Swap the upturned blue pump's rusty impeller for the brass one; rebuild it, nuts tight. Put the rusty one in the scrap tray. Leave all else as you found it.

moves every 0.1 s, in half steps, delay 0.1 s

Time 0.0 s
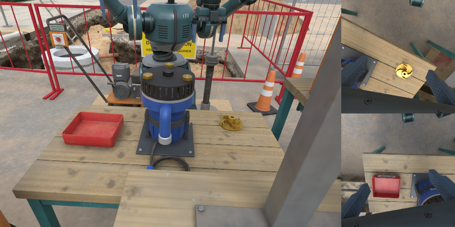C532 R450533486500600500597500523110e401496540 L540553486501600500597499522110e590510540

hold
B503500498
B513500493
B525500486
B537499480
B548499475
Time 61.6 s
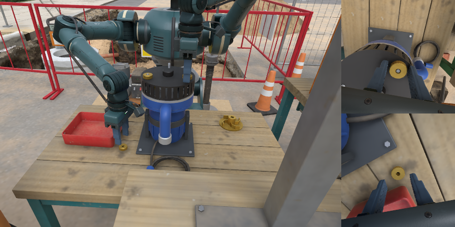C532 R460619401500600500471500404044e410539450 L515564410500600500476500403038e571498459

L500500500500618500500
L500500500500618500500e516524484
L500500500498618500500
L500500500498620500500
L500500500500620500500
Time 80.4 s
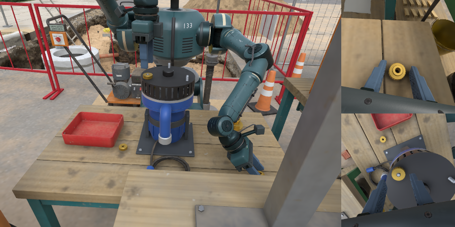C532 R484554412500600500519500598044e432496465 L577629372568570479470500404039e578555438

L502502500500500500465
hold
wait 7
L500486498
L500458498
L500434500
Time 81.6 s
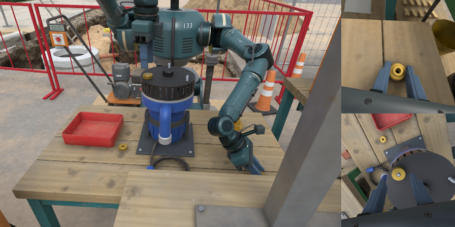C532 R484554412500600500519500598044e432496465 L578627372568570479470500404027e579553438

L500428500
L498448504500496514500
L496480510501490538500
L496502516502486554500
L494506516502484560500
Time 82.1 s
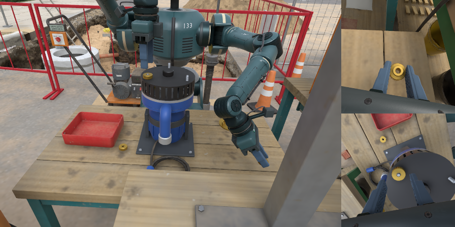C532 R484554412500600500519500598044e432496465 L577615373559579481474497404027e586546440

L492506516502484560500
L492504516502484560500
L492502514500484560500e559512534
L492502514500484560500
L490500516502484560500
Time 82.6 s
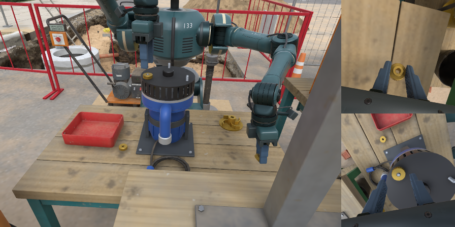C532 R484554412500600500519500598044e432496465 L575616378510599488493489401027e604548449

L490498516502486560500
L492496514502486560500
L494494512502484560500
L494494512502484562500
L494492514502484560500
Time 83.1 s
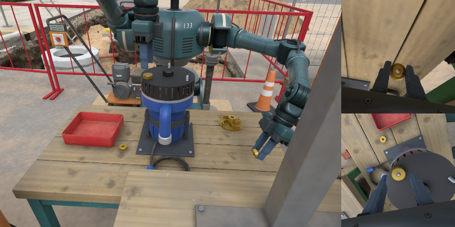C532 R484554412500600500519500598044e432496465 L572616381457589488513493401027e617556460

L496506510501488546500
L498530504499494522500
L498550502
L498556500
L500544500
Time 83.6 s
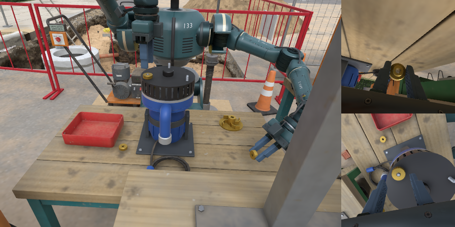C532 R484554412500600500519500598044e432496465 L571621383431571484522499403027e620565465

L500520500
hold
hold
L500502500
L500506500
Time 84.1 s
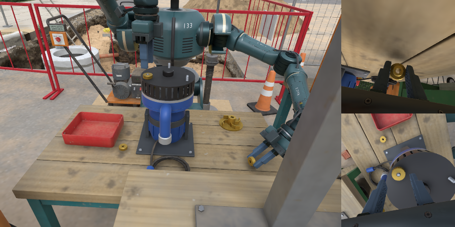C532 R484554412500600500519500598044e432496465 L571627383432571484522499403027e619568464

L500510500
L500510500
L500510500
L500512500
L500512500
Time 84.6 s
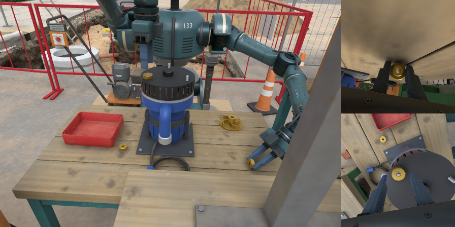C532 R484554412500600500519500598044e432496465 L571629383432571484522499403027e618569464

L500500500
hold
hold
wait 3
L500500500500500500517
L500498502502500502500
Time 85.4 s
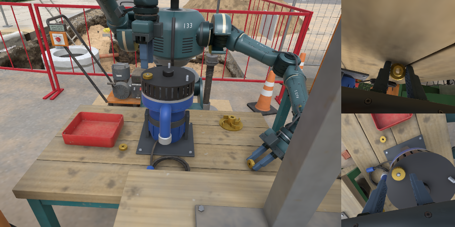C532 R484554412500600500519500598044e432496465 L571629383432571484522499403027e618569464

hold
hold
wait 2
L500498500
L504484500
L508470502
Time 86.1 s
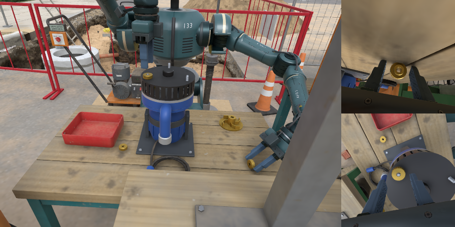C532 R484554412500600500519500598044e432496465 L571629384431571484522500403044e618569464

L512462504
L512462502
L510462502
L508466502502500496500
L500482502507502476500
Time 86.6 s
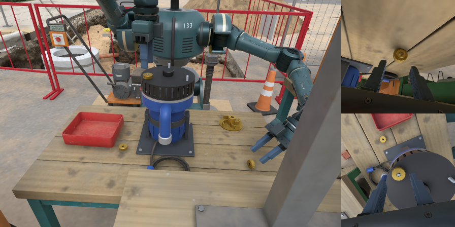C532 R484554412500600500519500598044e432496465 L574618384432571484523500403044e621564466

L490500500511502454500
L484504496514500444500
L488504496514500442500
L490504498514502442500
L490502498514500442500
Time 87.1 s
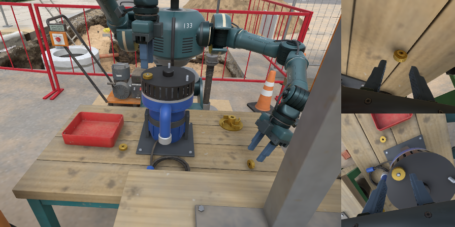C532 R484554412500600500519500598044e432496465 L572618384473596495522501402044e613554456

L490500498514500442500
L490500498514500440500
L490498498514500442500
L488496498514502442500
L488494500514502442500
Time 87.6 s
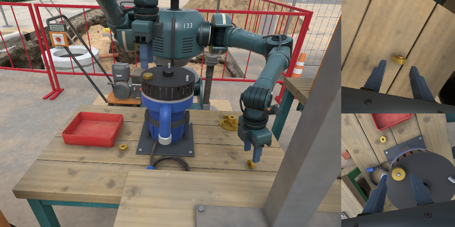C532 R484554412500600500519500598044e432496465 L569618383522597506523501403044e597549445

L488494498514500440500
L490492498514500440500
L488492498512502446500
L492494500507502466500
L496498500
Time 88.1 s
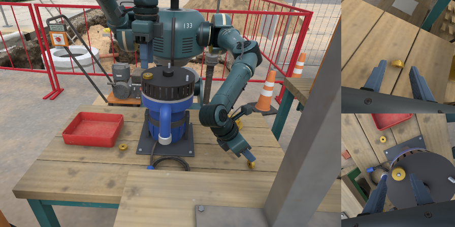C532 R484554412500600500519500598044e432496465 L566616383567572515522500402044e567552436

hold
hold
L506524500
L514546500
L516558500
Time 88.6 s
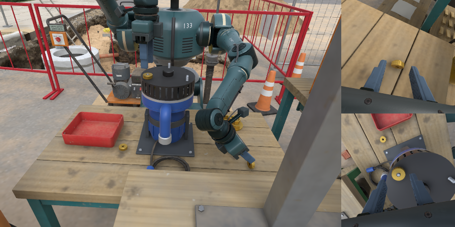C532 R484554412500600500519500598044e432496465 L568620383569571516522500402044e564557436

L514552500
L508532500
hold
L500500500
hold
L500500500500498500500
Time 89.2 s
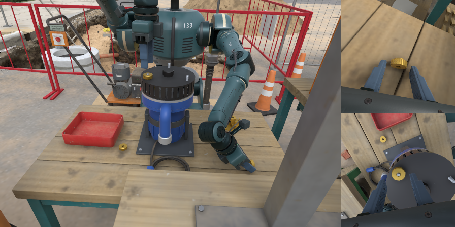C532 R484554412500600500519500598044e432496465 L570627383569571516522500402044e563561437

L502502500
L504506502
L508506502
L508506502
L506506502
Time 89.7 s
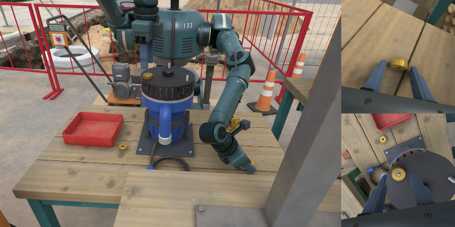C532 R484554412500600500519500598044e432496465 L570628383569571516523500403044e563562437

L506506502
L504504500
L500500500
hold
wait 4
L500500498500500500460
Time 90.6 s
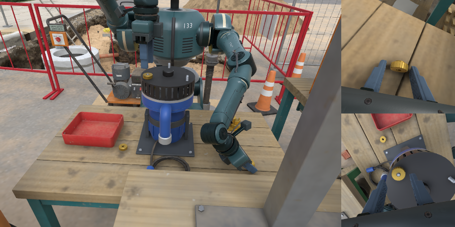C532 R484554412500600500519500598044e432496465 L571629383569571516523500403044e564562437

L500498498500502500460
L500498500500502500462
hold
hold
hold
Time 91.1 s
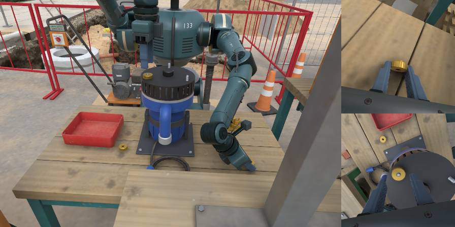C532 R484554412500600500519500598044e432496465 L571629383569571516522500402027e565562437

hold
L500496500
L500480500
L500462500
L502452500
L502452500
L500452498
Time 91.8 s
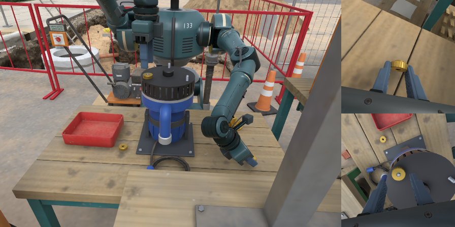C532 R484554412500600500519500598044e432496465 L572621383569571515522500402027e568555436

L498456498500498504500
L484476496495498524500
L470498493491500546500
L462508491486500556500
L460506489486500558500
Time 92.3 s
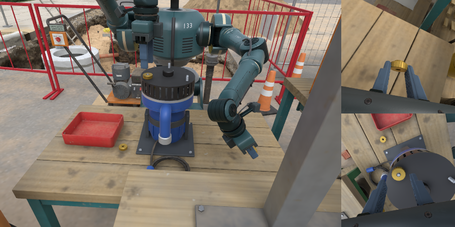C532 R484554412500600500519500598044e432496465 L568614382555582513522501402027e575549437

L458504489486500560500
L458504489486498560500
L458502491486498560500
L458500491486500558500
L458498489486500558500
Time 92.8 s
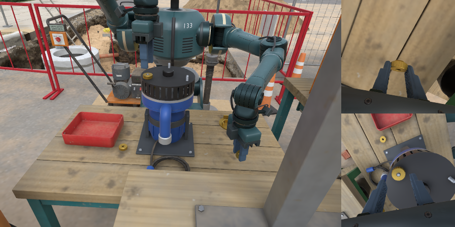C532 R484554412500600500519500598044e432496465 L556615379499600500522500403027e596551444

L458498489486500558500
L460496491486500558500
L460494491486500560500
L462492491486500558500
L466494491488498554500
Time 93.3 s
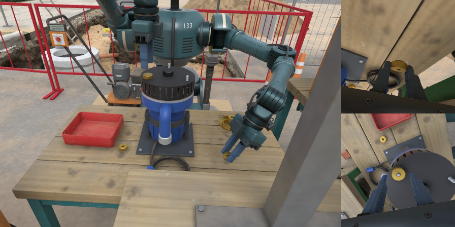C532 R484554412500600500519500598044e432496465 L546615377452587490522500402027e605560450

L480510493493498534500
L492530498
L498540500
L500542502
L500540502
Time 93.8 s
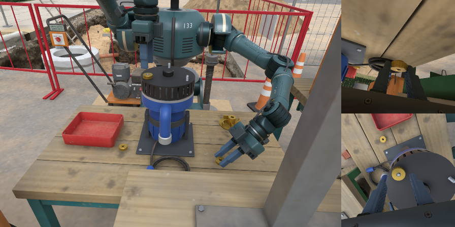C532 R484554412500600500519500598044e432496465 L541620375431571485522501403027e606571453

L500538500
L500524500498500500500
hold
hold
hold
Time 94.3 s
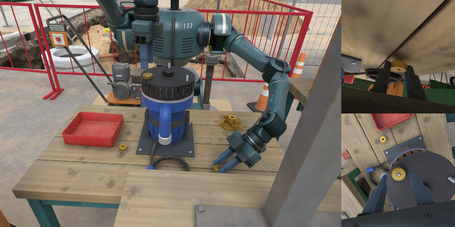C532 R484554412500600500519500598044e432496465 L541627376431571484522500403027e605573453

hold
L500504500
L500508500
L500512500
L500510500
L500510500
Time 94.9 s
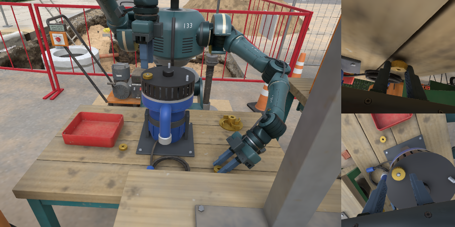C532 R484554412500600500519500598044e432496465 L541628375431571484522500403027e604574453

L500510500
L500500500
hold
hold
hold
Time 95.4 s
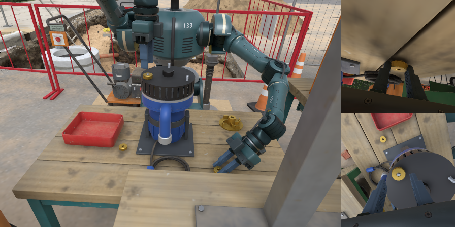C532 R484554412500600500519500598044e432496465 L541629375431571484522500403027e604574453

hold
hold
L500498502502500500517
hold
hold
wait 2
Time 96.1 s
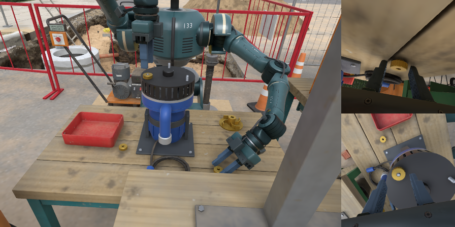C532 R484554412500600500519500598044e432496465 L541628376431571485522501403044e604574453

L502496500
L508478500
L514458502
L516446502
L514450504500502496500
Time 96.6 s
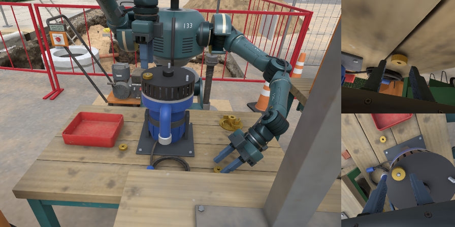C532 R484554412500600500519500598044e432496465 L543622376431571485523501403044e607570454

L506472502505502480500
L498494500509500460500
L492500498511500450500
L492500498511500450500
L494502498511500450500
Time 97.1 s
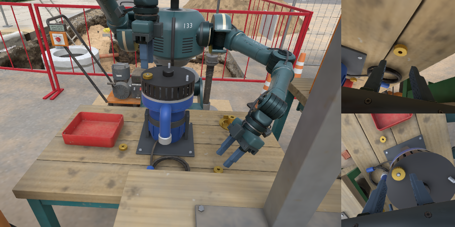C532 R484554412500600500519500598044e432496465 L543617376455589490522500402044e601560447

L496500500513502448500
L496498500513502448500
L496496500511500452500
L498498500505500470500
L500498500500500488500
